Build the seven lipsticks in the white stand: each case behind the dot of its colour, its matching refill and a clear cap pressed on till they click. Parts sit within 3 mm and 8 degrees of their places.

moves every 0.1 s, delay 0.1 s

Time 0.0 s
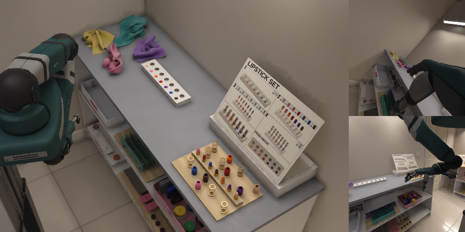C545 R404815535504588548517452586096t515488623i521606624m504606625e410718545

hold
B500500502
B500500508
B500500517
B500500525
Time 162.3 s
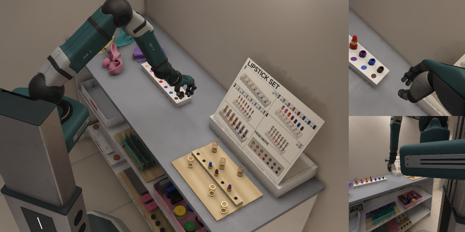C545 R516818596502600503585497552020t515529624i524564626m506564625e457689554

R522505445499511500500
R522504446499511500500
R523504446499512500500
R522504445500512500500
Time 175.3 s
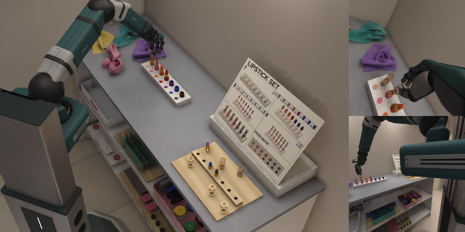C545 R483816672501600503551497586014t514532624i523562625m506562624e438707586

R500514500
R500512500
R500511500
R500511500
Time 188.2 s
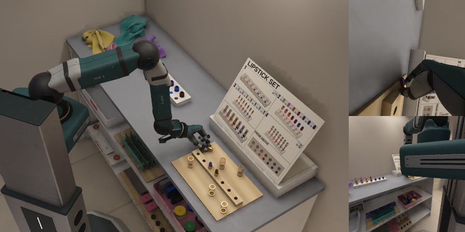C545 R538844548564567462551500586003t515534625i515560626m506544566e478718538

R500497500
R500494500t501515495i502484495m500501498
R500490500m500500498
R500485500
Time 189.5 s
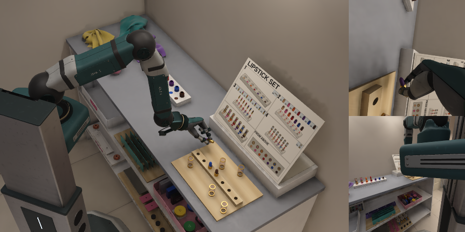C545 R538832548564567462551500586003t515534625i515560626m506545563e475708537

R498499502503502503500
R497499503504503506500
R496499504506505508500
R497499504507507510500
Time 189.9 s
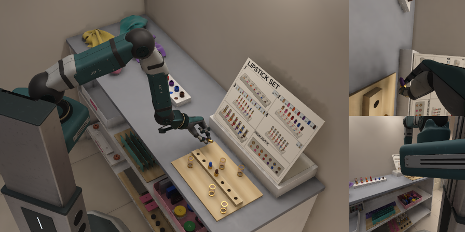C545 R537832549558572463554500584003t515534625i515560626m506545563e474706537

R496500504509508511500
R497500504509510511500
R498500504510511511500
R498500504510511511500
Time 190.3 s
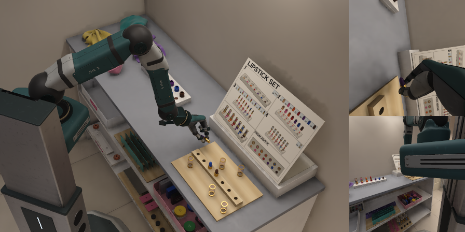C545 R535833551542585467565498576003t515534625i515560626m506545563e473703537

R498500503509511510500
R498499503510512508500
R498499502510513508500
R499500502510513507500
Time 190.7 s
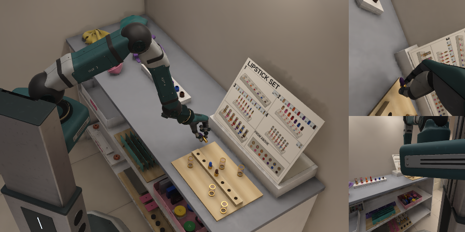C545 R534833552525593474577497564003t515534625i515560626m506545563e472701537

R499501501510513507500
R498501501510514506500
R498500501510514505500
R499500501510514504500
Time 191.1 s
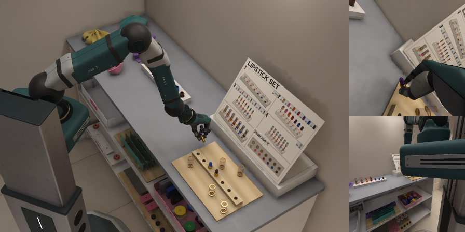C545 R533834553511598485588497547003t515534625i515560626m506545563e472700536

R499501501510514504500
R498501500510514504500
R498501500511514503500
R498501500511514502500
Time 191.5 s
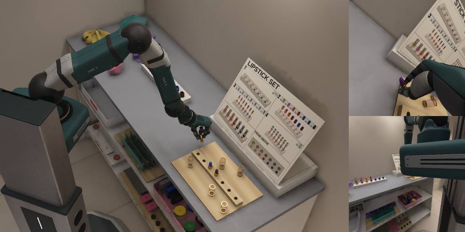C545 R532834554504600498596497527003t515534625i515560626m506545563e472700536

R497501500511514502500
R497501500511514501500
R498501500511514501500
R498501501512514500500
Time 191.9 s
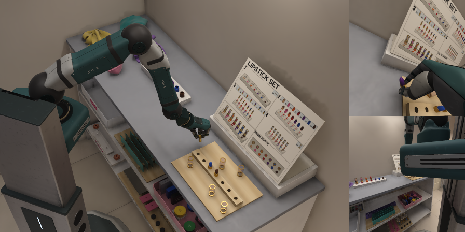C545 R531834555503599514600496506003t515534625i515560626m506545563e472701535

R497501501512513499500
R496501500512513499500
R496501500512513499500
R496502501512512498500
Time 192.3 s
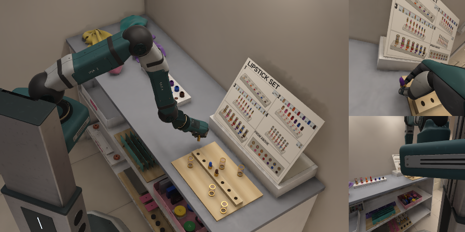C545 R530834555509595530599496486003t515534625i515560626m506545563e473702535

R496503501513512497500
R495502501514512496500
R495502501514511495500
R494503502514510495500
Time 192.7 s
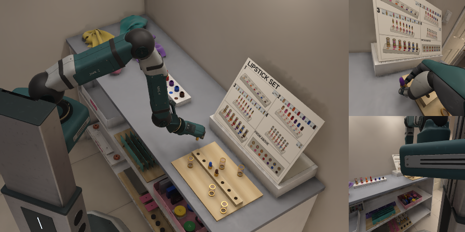C545 R528835557519587545595496468003t515534625i515560626m506545563e474705535

R494504503514509494500
R493504503514508493500
R493504503514507493500
R493505504515507493500
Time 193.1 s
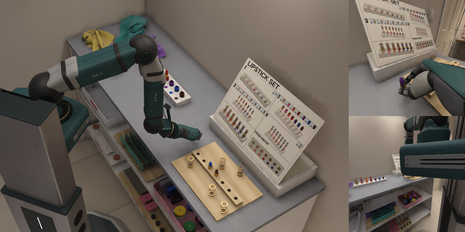C545 R526836558533574558589495455003t515534625i515560626m506545563e477712536

R492506505515506492500
R494508504511504494500
R496509503507502496500
R498510501
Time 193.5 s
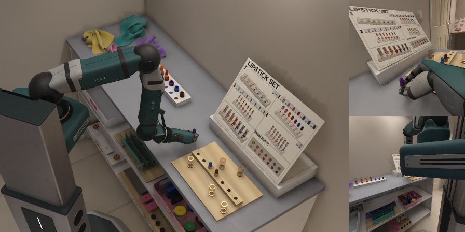C545 R524838560544559567585496448003t515534625i515560626m506545563e479722539

R498509500501500499500
R500507500
R500505500t503515495i503484494
R500503500
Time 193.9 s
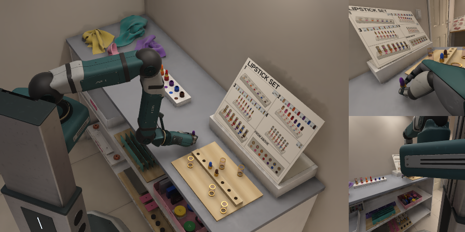C545 R524842561545557568585495448003t515534625i515560626m506545563e480727539

R500502500
R500502500
R500502500
R500502500
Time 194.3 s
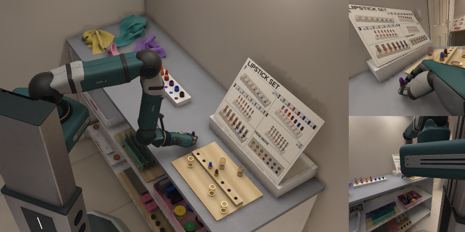C545 R524842561545557568585495448003t516534625i516559626m506545563e480728539

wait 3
R500501500
hold
hold
Rt501508498i501492498
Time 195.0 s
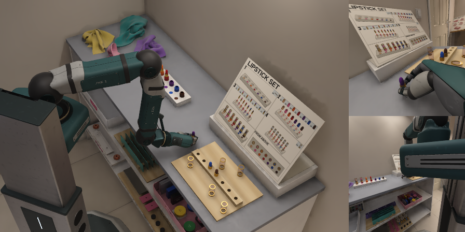C545 R524843561545557568585495448003t516534625i516559626m506545563e480729539

R500500500t499500500i500499500
Rt500498500i500502500
Rt500496500i500504500
Rt500491499i500509499m500500502
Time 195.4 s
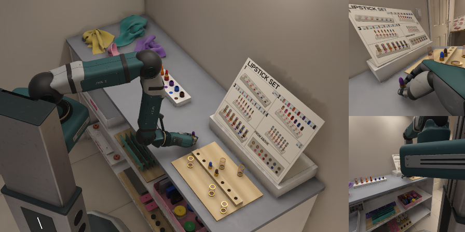C545 R524843561545557568585495448006t516532625i516561626m506545563e480729539

Rt499492499i499508499m500500504
Rt499496499i499504499m500499504
R500499500m500500506
R499497498m500500506
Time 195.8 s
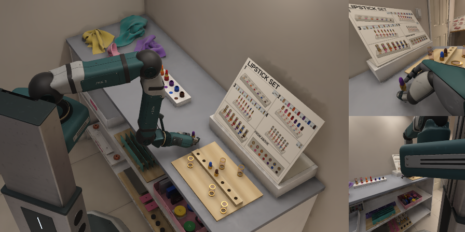C545 R524843561545557568585495448017t516525624i515569625m506544567e480729539

R497493496500501500500m500500503
R495488493m500500502
R494484491500502500500m500500502
R493480488500502500500
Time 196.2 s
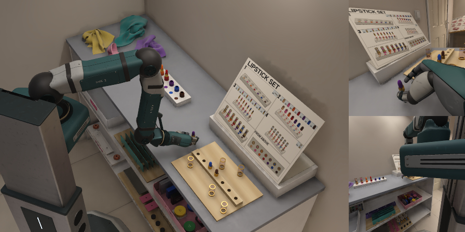C545 R522839558546558568585495447017t516525624i515569625m507544572e480726538

R492478488500502500500m500500502
R495482493498501501500
R499487498495499503500
R501490502491496506500
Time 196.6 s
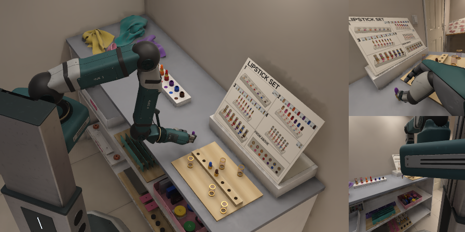C545 R520831554546559566584495446017t516525624i515569625m507544574e479717536

R501491503488494508500
R502491504487492508500
R501491504486491508500
R501490505486491507500
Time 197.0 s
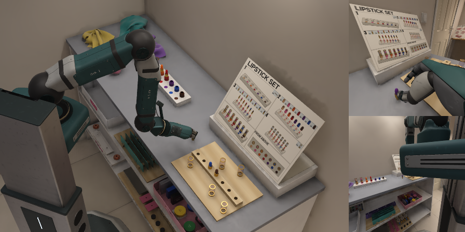C545 R520828555534574558589496454017t515525624i515569625m507544574e475706535

R501489505487490507500
R502489506487489506500
R502490505487489505500
R501491505487488504500
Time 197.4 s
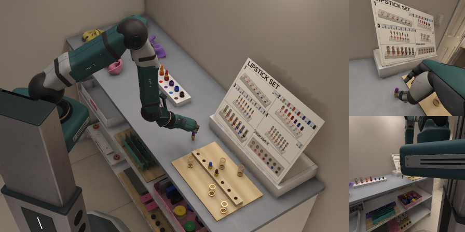C545 R520824557518587546595497469017t515525624i515569625m507544574e469696535

R501491505488488504500
R501491506488487503500
R501492506488487503500
R501493505488487502500
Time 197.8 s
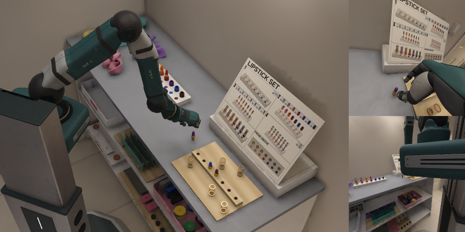C545 R520821558507594532599498487017t515525624i515569625m507544574e465689535

R501494504489486501500
R501494504489486500500
R500496504489486500500
R500497504490486500500
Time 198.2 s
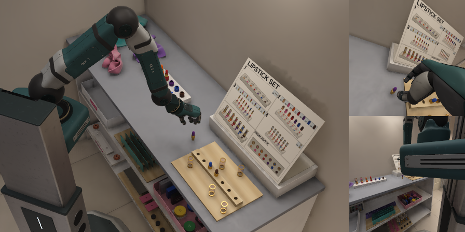C545 R520819559500599517600499507017t515525624i515569625m507544574e462686536

R500498503490486499500
R500499503492488499500
R500500502494491499500
R500500501496494499500
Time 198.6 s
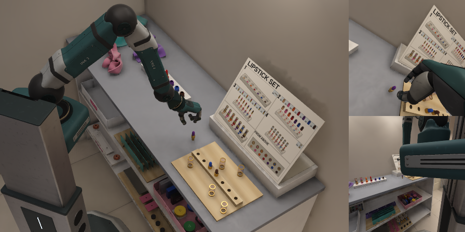C545 R520818560499600504597500525017t515525624i515569625m507544574e461685537

R499500500498496499500
R499500500499498500500
hold
hold
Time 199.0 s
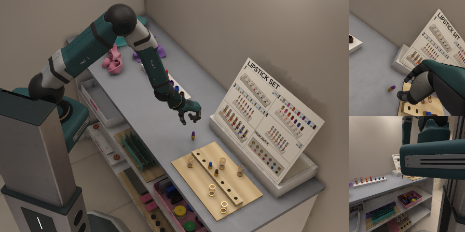C545 R520818560500600500595500530017t515525624i515569625m507544574e461685537

hold
R500500500t499497501i500505501m499499504
Rt499485503i501516503m499503521
Rt500474501i503527501m498525542
Rt500470498i507529497m499549544
Rt501477496i506520496m500556526
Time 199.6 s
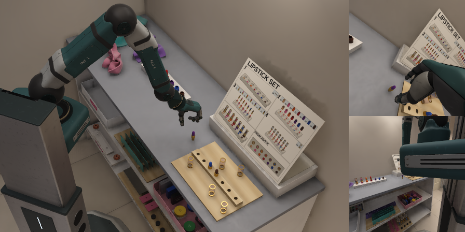C545 R520818560500600500595500530042t515510626i516586628m505548599e461685537

Rt500487497i505510497m502535507
Rt500495499i503503499m502518500
hold
hold
